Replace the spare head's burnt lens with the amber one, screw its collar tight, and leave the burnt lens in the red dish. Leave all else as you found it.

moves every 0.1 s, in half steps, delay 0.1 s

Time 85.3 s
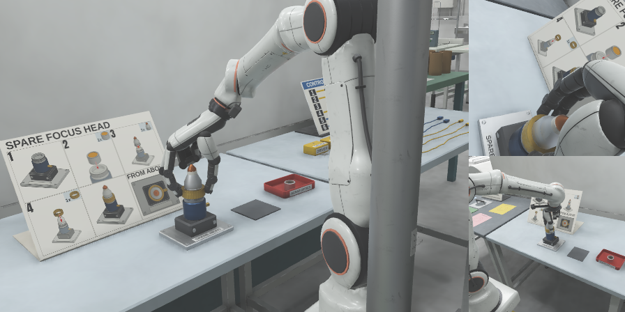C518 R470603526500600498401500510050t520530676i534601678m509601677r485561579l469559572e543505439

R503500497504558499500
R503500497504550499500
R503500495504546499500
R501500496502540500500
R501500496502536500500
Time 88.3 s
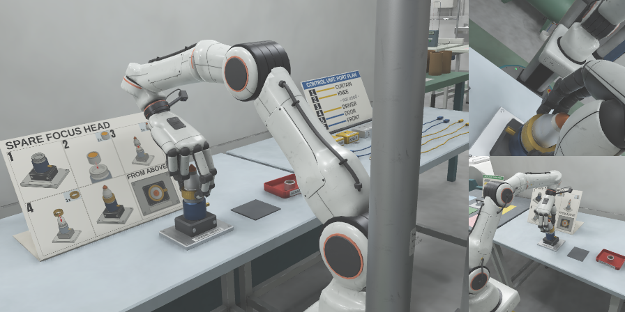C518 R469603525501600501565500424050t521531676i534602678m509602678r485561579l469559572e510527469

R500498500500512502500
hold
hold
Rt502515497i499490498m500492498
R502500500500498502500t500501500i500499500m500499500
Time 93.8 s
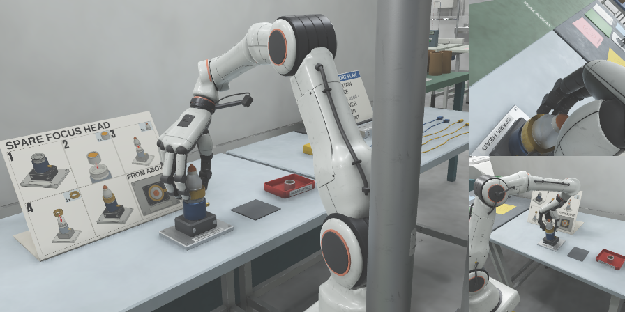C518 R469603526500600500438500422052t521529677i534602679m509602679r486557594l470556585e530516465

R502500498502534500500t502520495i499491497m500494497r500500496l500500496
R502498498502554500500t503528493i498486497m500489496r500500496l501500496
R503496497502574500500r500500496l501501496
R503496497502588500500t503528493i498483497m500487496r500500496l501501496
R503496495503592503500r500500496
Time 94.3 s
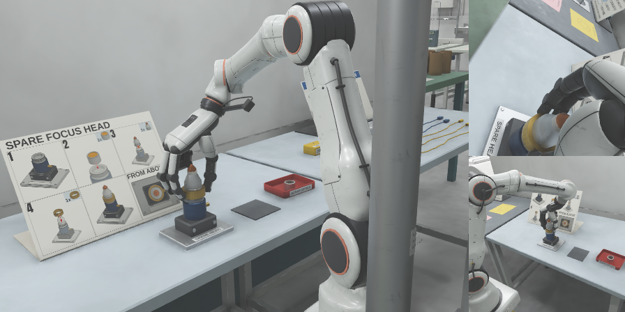C518 R470603526501600499409501459050t521531676i534603678m509602677r486557589l470556579e535511456

R503496495503590503500r500501496l500501497
R503496495504584501500t503529493i498485497r499501496l500501497
R501496494504574501500
R501496494504564501500t504529493i498484497r499501497l500501497
R501496494504558499500
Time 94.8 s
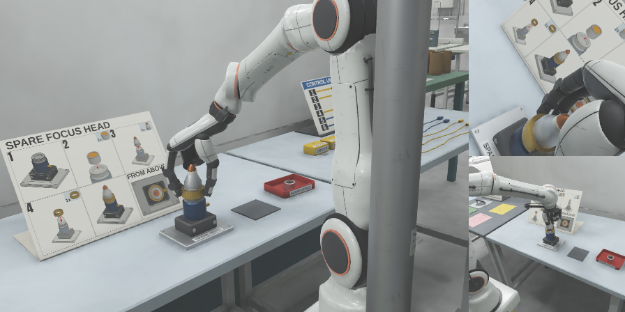C518 R470603526500600498406501535050t520531676i534602678m509602677r486557583l470558575e544504434

R501496496504550499500r500502498l500501498
R499496496504546499500
R499496496502540498500
R499496496502536498500t505529493r499502499
R499496496502536498500
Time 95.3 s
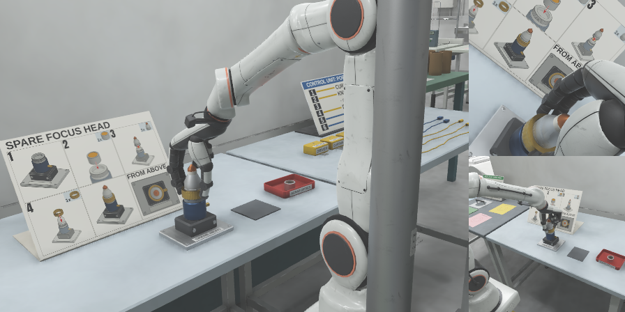C518 R470604525500600499431500572050t520531676i534602678m509602677r486559580l469559572e549504425

R499496496502534500500
R499496496500534500500
R497496495500536498500
R497496495500540498500
R497496495500546498500t506528493r500501499
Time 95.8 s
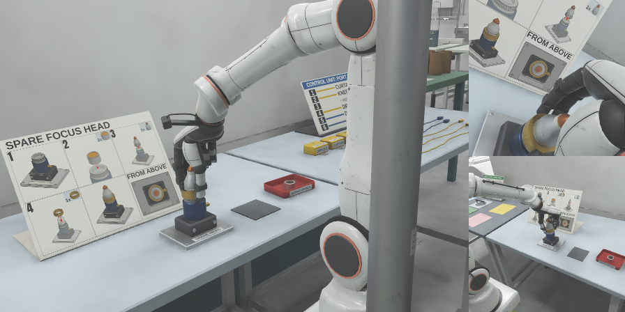C518 R470604525500600500459500591050t520531676i534602678m509602678r485561580l469559572e550504423

R497496495500554498500
R497496495500564498500
R495496497500578498500
R495496497500590498500
R494496499500598498500
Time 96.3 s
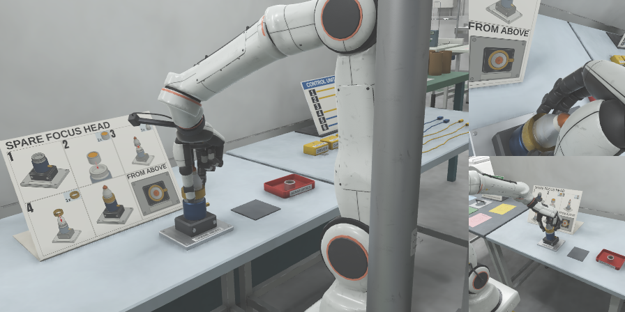C518 R470604525499600500520500598050t521532676i534603678m509602678r485561579l469559572e545504428

R494496499498600498500
R496496501498602498500
R496496501498606498500
R495496503498606498500
R497496503498606498500
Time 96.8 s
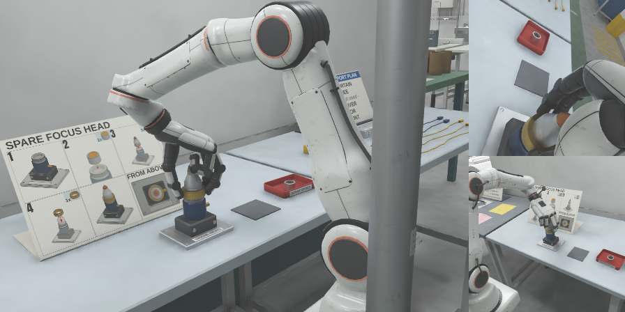C518 R469604525499600501592500539050t522532676i534603679m509602678r485561579l469559572e522510444

R499496504498606500500
R500496502498606502500
R502496502500608502500
R502496502500606502500t505527493i497482495
R502496502498588502500
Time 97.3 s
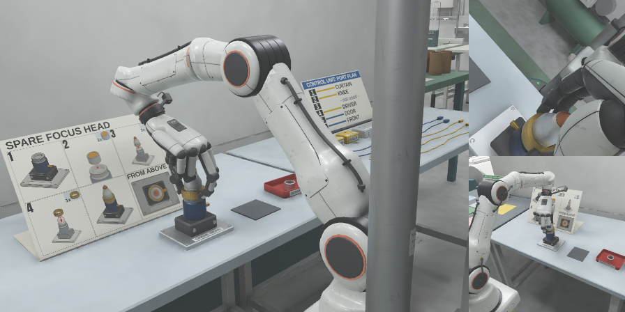C518 R469604525501600501582500443050t522532676i534603679m509602678r485561579l469559572e509524464

R502496502498564502500
R502496500500536502500
hold
hold
Rt501523495i498485497m500489497
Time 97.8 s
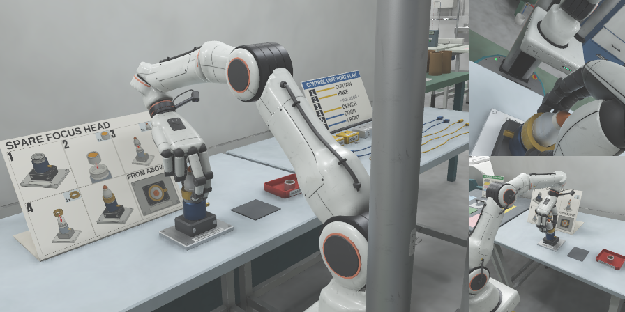C518 R469604525500600500553500415050t524532676i534603678m509602677r485561579l469559572e511528471

Rt500510498i499494499m500495499
R504494501500494500500t500499500i500501500m500501500
R502496500500484500500t500499500i500501500
R502496500500468500500t500499500i500501500m500501500
R502496500500450500500t500498500i500501500m500501500
R500498498500426500500t500495500i500504500m500504500r500500501l500500501
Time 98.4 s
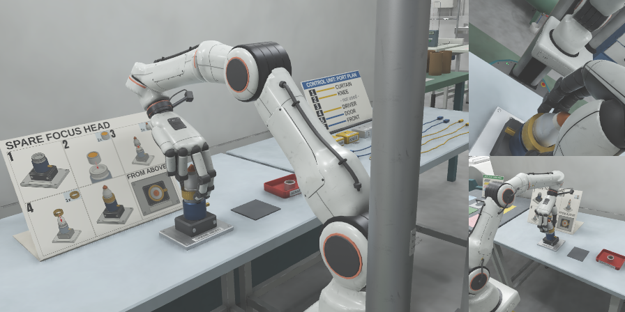C518 R469603526500600500567500426055t524529677i534606678m508605678r485561579l469559572e510527470

R500498498500408500500t499491500i500509500m501509500r500500504l500499502
R501498496500400498500t498493500i500506500r500496508l501497508
R501496496500398498500i500502500m500503500r500498505l501498505
R501496496500400498500r500496506l502497505
R501496496502400500500r500498505l501498504
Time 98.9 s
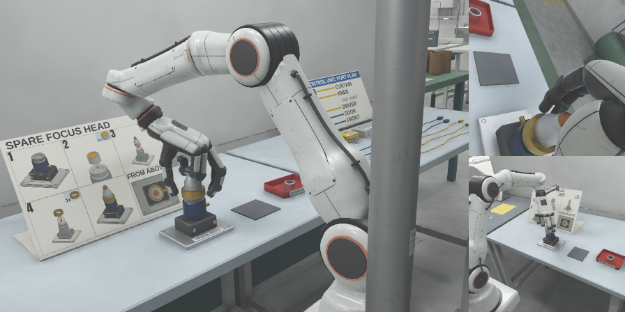C518 R469604526500600499600500505071t522521677i534613678m509613678r486558587l469556579e512518456

R501498496502398500500
R501496496502398500500r500500503l500500502
R501496496500402502500r500501502l501501502
R503496495500404502500r500501502
R505498495502406502500l500501502
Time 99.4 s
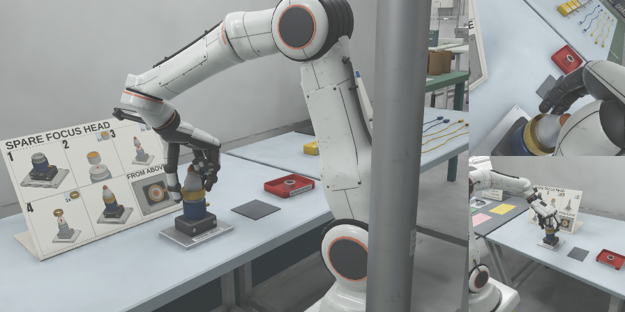C518 R469604525501600499554501584071t522521677i534613678m509613678r486557593l470555583e530507438

R503498497502408502500
R503498497501418504500
R505498497501428504500
R504496499501440504500
R504496501501448504500
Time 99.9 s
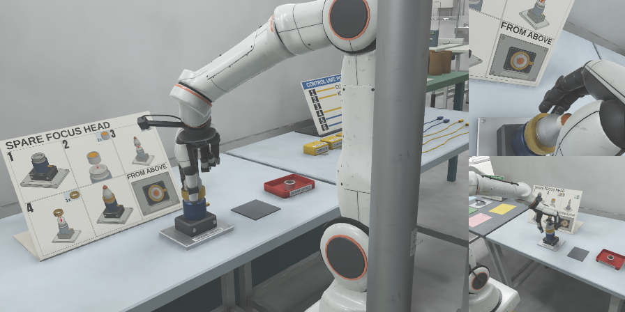C518 R469604525502600499479501598071t522521677i534613678m509613678r486557594l469555585e548504426

R504496501501458504500
R504498501502462502500
R502498502500466502500
R502498502500468502500
R504498501500468502500
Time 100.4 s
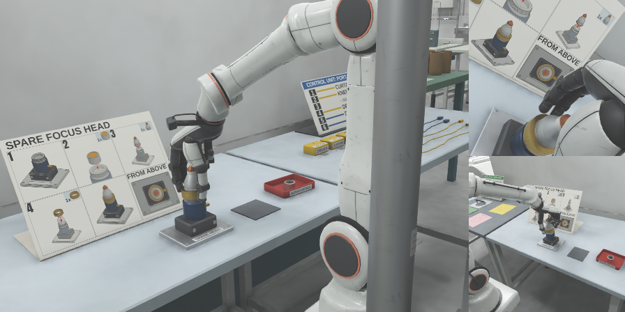C518 R469603525501600500443501582071t522521677i534613678m509613678r486557594l469555585e550504423

R504500501500468502500
R502500500498466502500
R502500500498464502500
R502500500498460502500
R502498500498458502500
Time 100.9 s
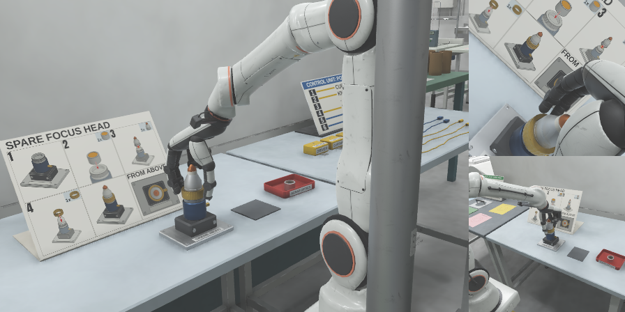C518 R470603525501600501419501559071t522521677i534613678m509613678r486557594l469555585e548504425

R500500502498450502500
R500498502498444502500
R502500500496436501500
R502500500496430501500
R502500502496422501500
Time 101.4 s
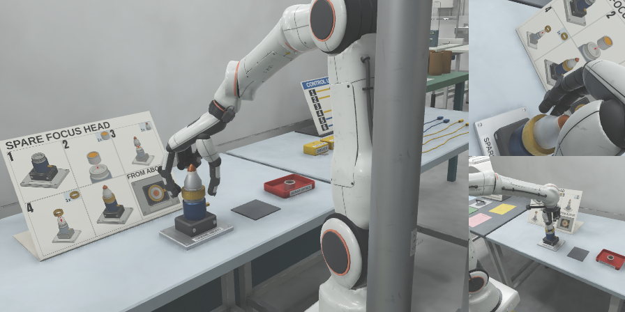C518 R470603525501600501400501510071t522521677i534613678m509613678r486557594l469555585e544505436

R500500502496416501500
R500500500496412499500
R500500500496410499500
R500500500495424497500
R500502500495442497500
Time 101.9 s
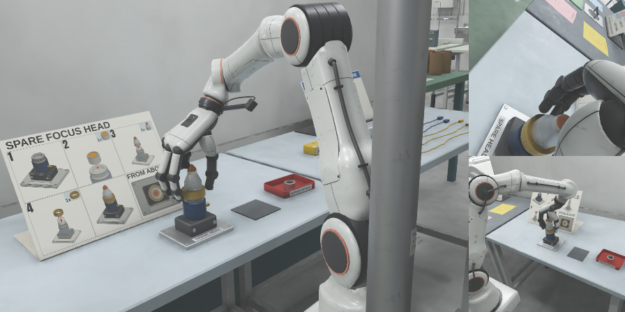C518 R469603526499600502424500435071t522521677i534613678m509613678r486557594l469555585e534511457

R500500500495466497500
R500500498497488497500
hold
hold
Rt499502500i500498500m500498500
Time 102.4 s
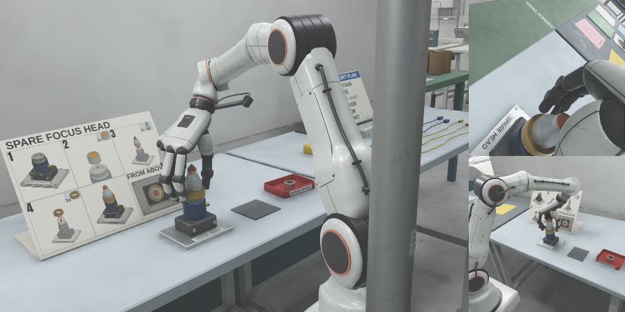C518 R469603526500600500440500420071t522521677i534613678m509613678r486557594l469555585e529516465

Rt499507500i500492500m500492500
R502498498500502500500t500512500i500488500m500488500
R502498498500504500500t500511500i500487500m500488500
R502498498500510500500t500505500i500494500m500494500
R502498498500518500500t501504499i499497499m500498499l501500499
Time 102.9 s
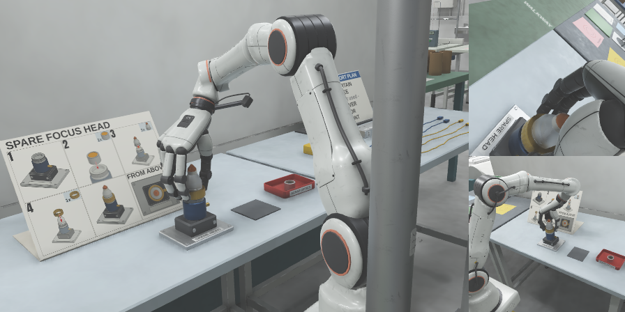C518 R469603526500600500438500422053t521528677i534602679m509602679r486557594l469555585e530516465

R502498498500536500500t502516497i499493498m500493497r500500496l501501496
R504498499502554500500t503527494i498487497m500488496
R505498497502574500500t503528493i498486496m500487495r500500496l501501496
R503498497502588500500t503530493i498483496m499485495r500500496l501501497
R503498497504592501500t504529493r500500496l501501497
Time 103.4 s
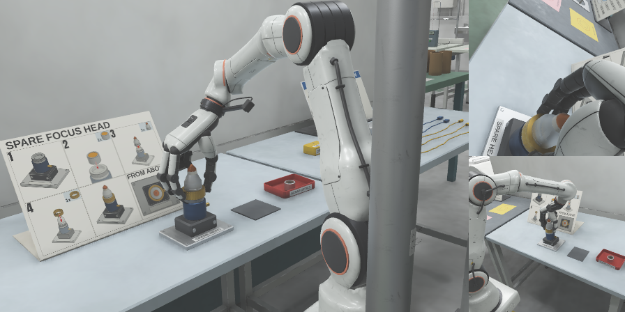C518 R469604526501600499408501460051t520530676i534602678m509602678r486557589l470557580e535511456

R503496495504590501500r500501496l500501497
R503496495503582503500i498484497r500501496l500500497
R503496495506572501500r500501496l500501497
R501496494504566501500
R501496494504558501500r499501497l500501497
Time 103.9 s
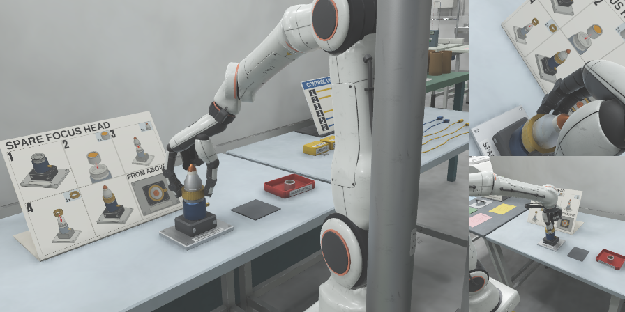C518 R470604526501600499406501535050t520530676i534602678m508601678r486558583l470558575e544504435

R501496494504550499500
R501496494502544498500t505529493r500502498l500501498
R499496494502540498500
R499496494502538498500
R499496494502536500500
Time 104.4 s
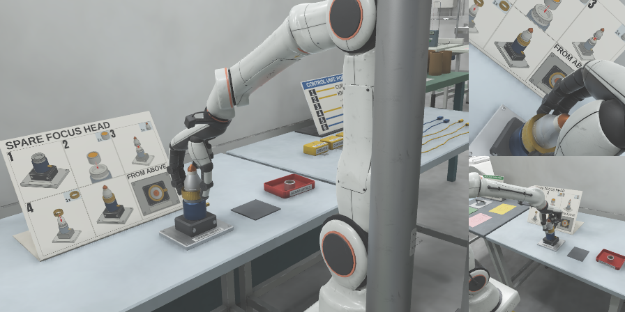C518 R470604526500600499431501572050t520530676i534602678m508602678r486560580l469560572e549504425

R499496496502534500500
R497496495500534498500
R497496493500538498500
R497496493500542498500
R497496495500546498500
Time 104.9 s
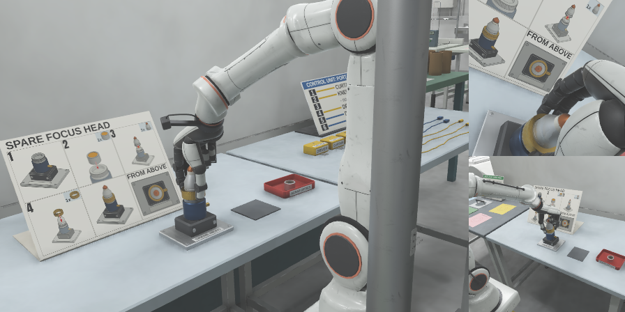C518 R470604525500600500460500591050t519531676i534602678m508602678r486560580l469560572e550504423

R497496495500554498500
R497496495500562498500
R497496495500576498500
R495496497500590498500t506528493i498482496r499501499
R494496499500598498500
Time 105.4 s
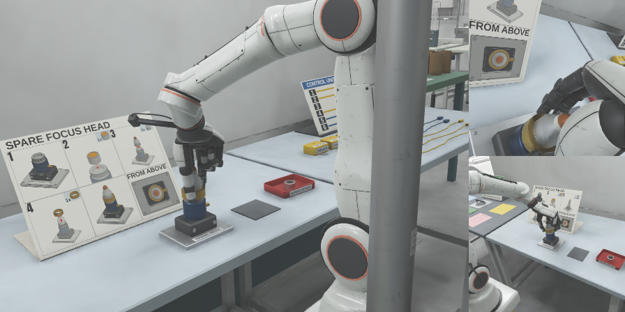C518 R470604525499600500520500598050t520531676i534602678m508602678r486560580l469560572e545504428

R494496499500600498500
R494496499500602498500
R496496501498604498500
R496496501498606498500
R495496503498606498500
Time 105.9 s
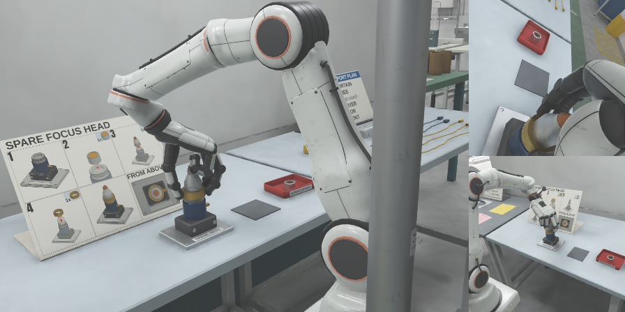C518 R469604525500600501592500539050t521531676i534602678m508602678r486561579l469560572e522510444

R497496503498608500500
R499496504500606500500
R499496504500608500500
R502496502500604502500
R502496502500586502500
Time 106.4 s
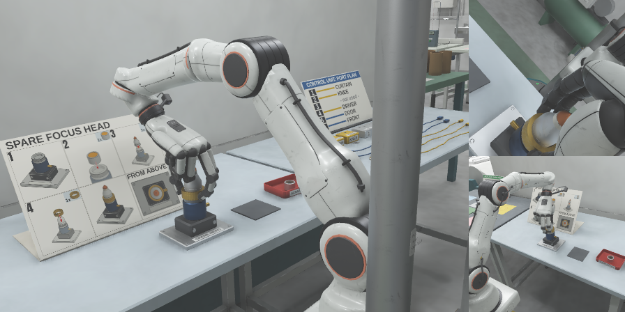C518 R469604525501600501582499443050t521531676i534603679m508602678r486561579l469560572e509524464

R502496502500564502500
R502496502500538502500
hold
hold
Rt503523495i498484496m500486496
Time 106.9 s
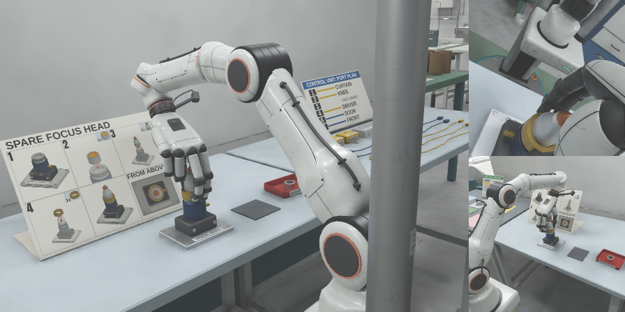C518 R469604525501600500553499415050t522531676i534603679m508602678r486561579l469560572e511528472

R502496500500498502500t501510499i499493499m500494499
R502496500500494500500t500499500i500501500m500501500
R502496500500486500500t500499500i500501500
R502496500500468500500t500499500i500501500m500501500
R502496500500450500500t500498500i500501500m500501500
R500498498500426500500t500496500i500504500m500504500r500500501l500500501
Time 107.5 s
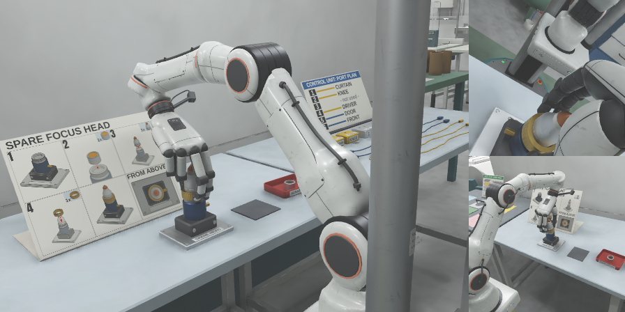C518 R469604526500600500563500422055t522529676i534606679m508605679r486561579l469560572e510528470

R500498498500408500500t500492500i500509499m501509499r500499502l500499502
R500496498500400500500i500506499m501508499r500497509l501497507
R501496496500396498500t499496500m501504499r500498506l502495507
R501498496502398498500i500499500m500499500l501498507
R499496496502398500500r500498505l500501504
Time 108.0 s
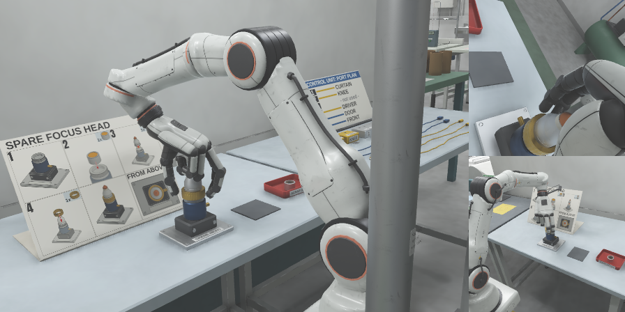C518 R469604526500600499600500495071t522521676i534613678m509614678r486558587l469556578e512519457

R501496496500398500500m500499500l500501504
R501496496500400500500r500499504
R501498494502402502500r500500502
R503496495502402502500r500501502l501499501
R505496495502404502500
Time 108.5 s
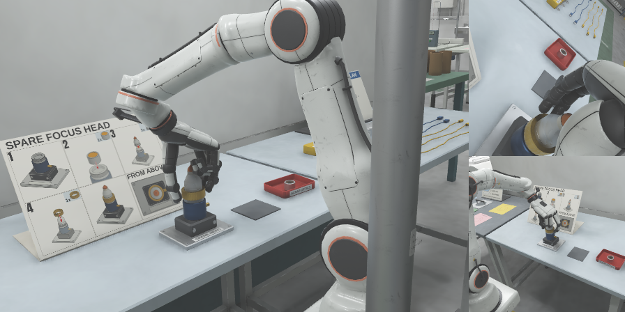C518 R469604525501600499562500578070t521521676i534612678m509612678r486556592l469556584e530507438

R505498497502408502500
R505498497501418504500
R502496498501430504500
R502496498501440504500
R504498501502448502500
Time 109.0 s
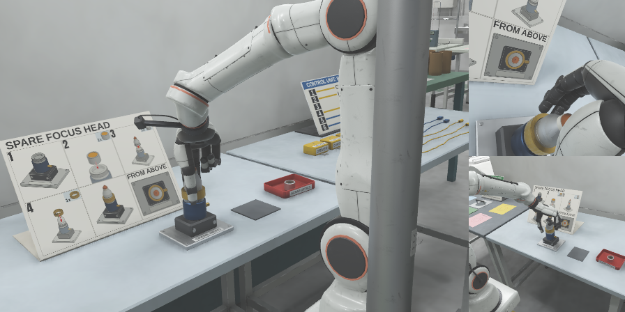C518 R469604525502600499486501599070t521521676i534612678m509612678r486557593l470555585e547504426

R504498501502456502500
R504498501499462504500
R504498501499466504500
R504498501500468502500
R502498500500468502500
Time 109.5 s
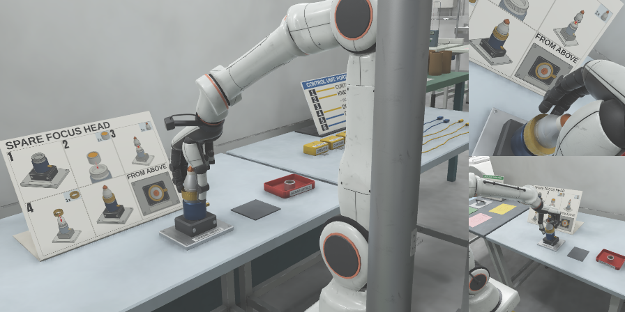C518 R469604525501600500446501584070t521521676i534612678m509612678r486557593l470555585e550504423

R502498500500468502500
R502500500500466502500
R502500500498464502500
R502500502498460502500
R502498502498456502500
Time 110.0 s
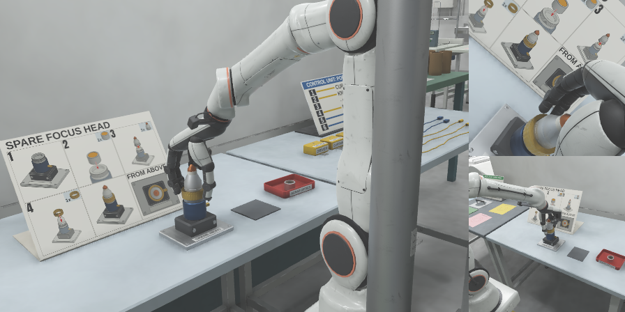C518 R470604525501600500422501562070t521521676i534612678m509612678r486557593l470555585e548504426

R502500500498450502500
R502500500498444502500
R500500500498436502500
R500500500498428502500
R502500502496422501500
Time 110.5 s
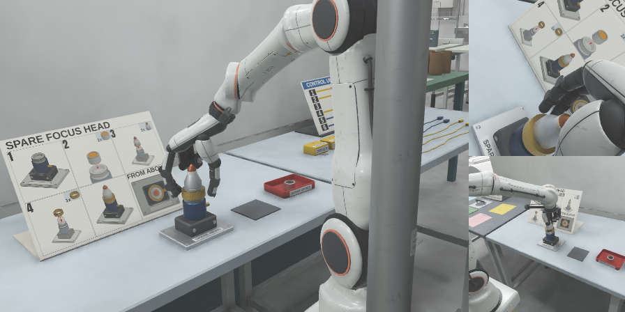C518 R470604525501600501401500516070t521521676i534612678m509612678r486557593l470555585e544505436

R502500502496416499500
R500500502496412499500
R500500500494412499500
R500500500495424497500
R500502500497442497500
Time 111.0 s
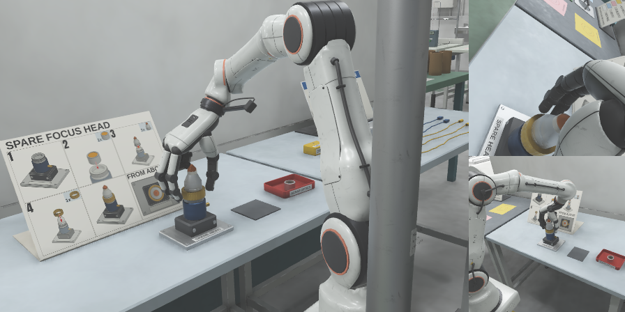C518 R469603526499600502420500440070t521521676i534612678m509612678r486557593l470555585e534512458

R500500498497466497500
R500500498497488497500
hold
R502500498
Rt500502500i500498500m500499500
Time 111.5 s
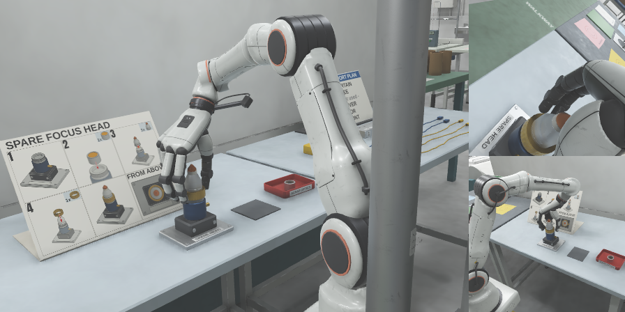C518 R469604526500600500440500420070t521521676i534612678m509612678r486557593l470555585e529516465

Rt500507500i500493500m500493500
Rt500512500i500488500m500488500
R502498498500502500500t500511500i500488500m500488500
Rt500505500i500490500m500490500
R502498498500508500500t501507499i499497499m500498499r500500499l500500499
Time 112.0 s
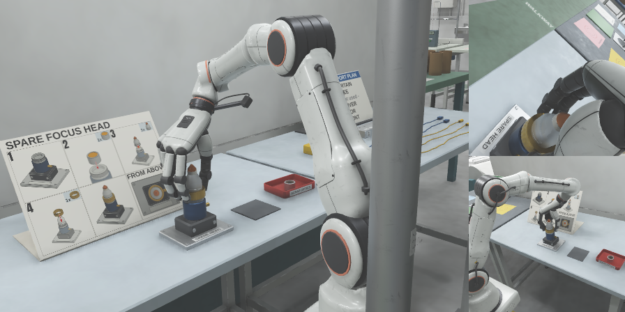C518 R469604526500600500439500421053t521529677i534603678m509603678r486557593l470555585e529516465

R502500498500516500500t502518496i498493498m500494497r500500496l501500496
R504500499500532500500t503529493i498489497m499490496
R503498497500550500500i498487497m499489496r500500496l501501496
R503498497502570500500t503529493i498484497m500486496r500500496l501501496
R503498497504584501500r500501496
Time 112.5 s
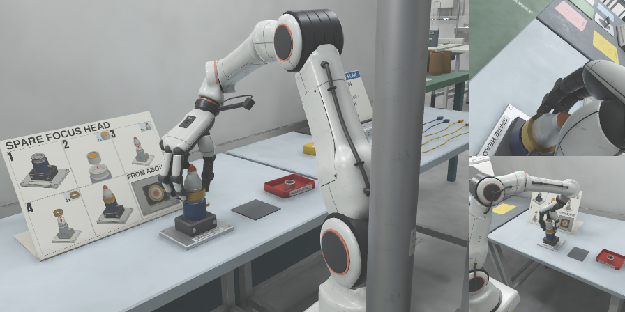C518 R469604526501600499422500437050t520530676i534602678m508602678r486557589l470556581e533513461

R503496495504590501500r500501496l500501497
R503498495504588501500r500501496l500501497
R503498495504582501500
R501496494504576501500t505529493r499501497l500501497
R501498494504566501500
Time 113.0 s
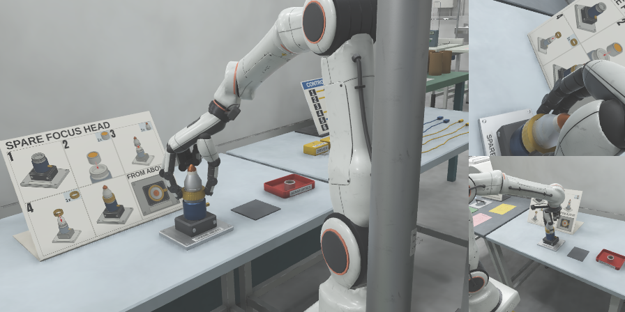C518 R470604526501600498401501512050t519530676i534602678m509602678r486558583l470558575e542505440

R501498494504560499500t506529493r499502498l500501498
R501496494504552499500
R501496494504546499500
R499498496502540498500t506529493r500502499l500501499
R499496496500536498500
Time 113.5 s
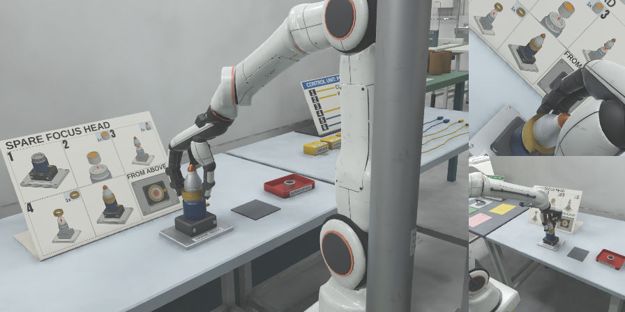C518 R470604526500600499421500562050t520531676i534602678m509602678r485559580l469559573e548504426

R499496496500534498500
R497496495502534498500
R497496493502534498500
R497496493500534498500
R497496495500538500500
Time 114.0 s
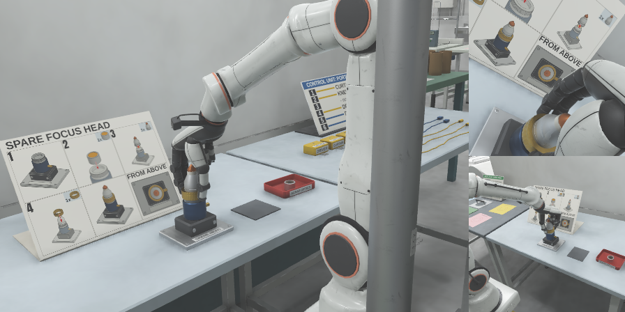C518 R470604525500600500446500584050t519531676i534602678m509602678r486561580l468560572e550504423

R497496495500540500500
R497496495500548498500t508529493i498484496m499485495
R495496495500556498500
R495496495500568498500
R495496497500582498500
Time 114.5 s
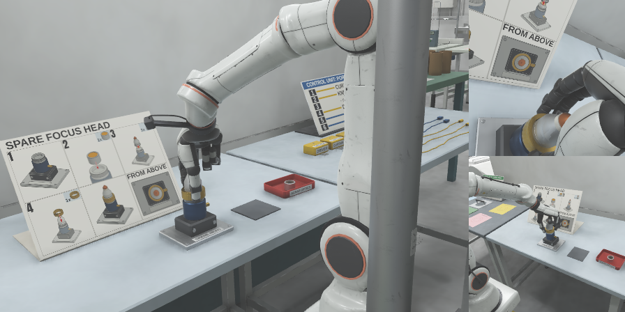C518 R470604525499600500486500599050t520531676i534602678m508602678r486561580l468560572e548504425

R494496499500592498500
R494496499499596496500
R494496501499600496500
R494496501500602498500
R496496501500602498500
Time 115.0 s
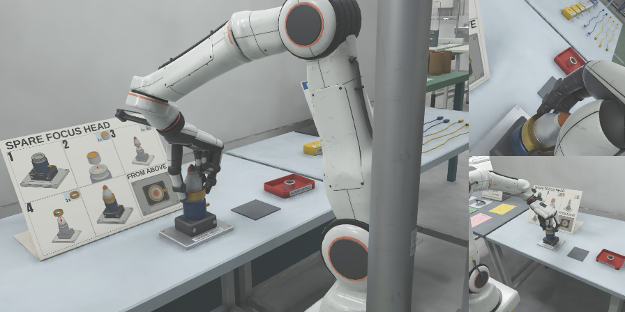C518 R470604525500600500566500575050t522531676i534603678m508602678r486561580l468560572e530507438

R495496503498602498500
R497496503498596500500t504528493
R497496503498586500500
R500496502498576500500
R500496502500568500500
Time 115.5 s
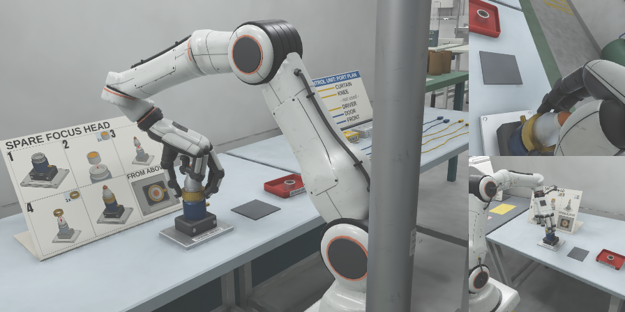C518 R469604525500600500600500493050t521532676i534603678m508602678r486561580l468560572e512519456

R500496502500562500500
R500494502500558500500
R502494500500554500500
R502496500500550502500
R500496500500546502500
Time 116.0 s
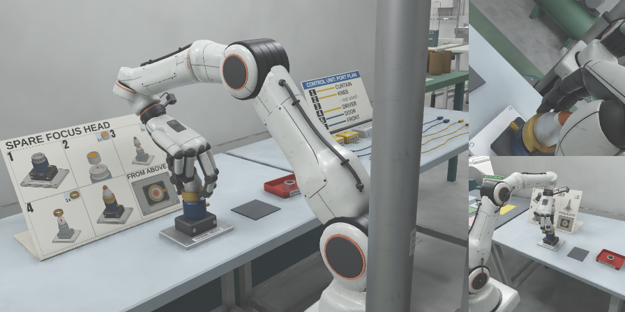C518 R469604526501600500580499441050t518532676i534603678m508603678r486561580l468560572e509526467

R500494498500542502500t510527494i497483496m500484495
R500494498500536502500
R498496498500530502500t513527494m499483495
R497496497500522500500
Rt515527494
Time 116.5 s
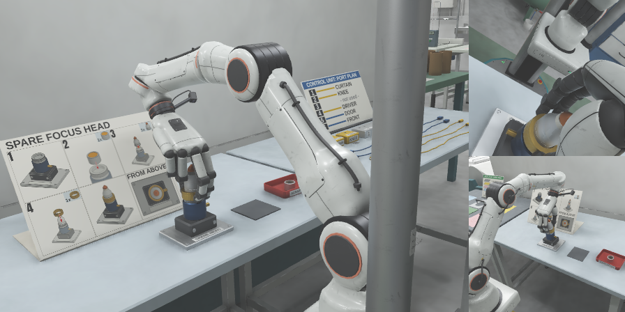C518 R469604526501600500557500418049t515532676i535601678m509603678r486561580l468560572e511528471

hold
R497494497500506502500
Rt514525494i496485496m499484495
Rt506511498i498493499m500493498
Rt499500500i500501500m500499500
